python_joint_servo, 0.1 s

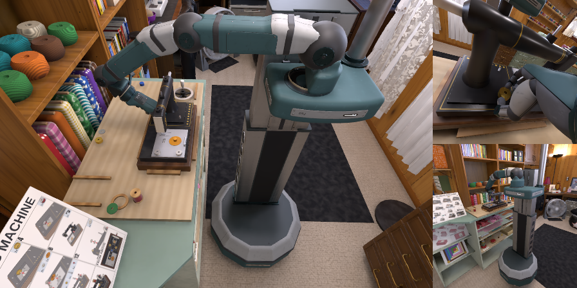R joints 100 84 42 98 -157, -46 -494 955, -21 19 -96, 47 88 7, 12, tips 17 27 108, 18 64 107, 6 45 69. Torso joints 837. Base. Camera 662 -268 1606, -66 1 -75, -1 100 2
arm.servo_j([1.749, 1.468, 0.733, 1.706, -2.742])
arm.gripper.move(0.012)
arm.move_thumb(0.017, 0.027, 0.108)
arm.move_index(0.018, 0.064, 0.107)
arm.move_middle(0.006, 0.045, 0.069)
torso.move(0.837)
base.move(0.000, 0.000, 0.000)

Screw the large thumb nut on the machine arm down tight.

arm.servo_j([1.749, 1.460, 0.747, 1.695, -2.741])
arm.gripper.move(0.017)
arm.move_thumb(0.017, 0.025, 0.107)
arm.move_index(0.018, 0.070, 0.108)
arm.move_middle(0.006, 0.045, 0.068)
